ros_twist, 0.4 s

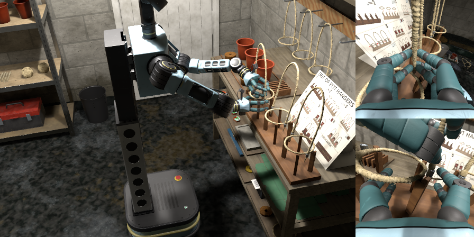R 585 -51 855, 99 8 -9, 10 -96 27, 85, tips 19 -51 131, 19 51 131, -19 51 131, -19 -51 131. L 592 -64 927, 39 -87 -30, -89 -44 12, 5, tips 19 10 131, 19 -11 131, -19 -11 131, -19 9 131. Base. Camera -63 -1539 1931, 11 80 -59, 98 -18 -7

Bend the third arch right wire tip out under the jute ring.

right_twist: {linear: {x: 0.000, y: 0.001, z: -0.001}, angular: {x: 0.00, y: 0.00, z: 0.00}}
right_gripper: {position: 0.086}
right_thumb: {thumb_x: 0.000, thumb_y: 0.000, thumb_z: 0.000}
right_index: {index_x: 0.000, index_y: 0.000, index_z: 0.000}
right_middle: {middle_x: 0.000, middle_y: 0.000, middle_z: 0.000}
right_ring: {ring_x: 0.000, ring_y: 0.000, ring_z: 0.000}
left_twist: {linear: {x: 0.000, y: 0.000, z: 0.000}, angular: {x: 0.00, y: 0.00, z: 0.00}}
left_gripper: {position: 0.000}
left_thumb: {thumb_x: 0.000, thumb_y: -0.008, thumb_z: 0.000}
left_index: {index_x: 0.000, index_y: 0.009, index_z: 0.000}
left_middle: {middle_x: 0.000, middle_y: 0.001, middle_z: 0.000}
left_ring: {ring_x: 0.000, ring_y: -0.001, ring_z: 0.000}
cmd_vel: {linear: {x: 0.000, y: 0.000}, angular: {z: 0.000}}
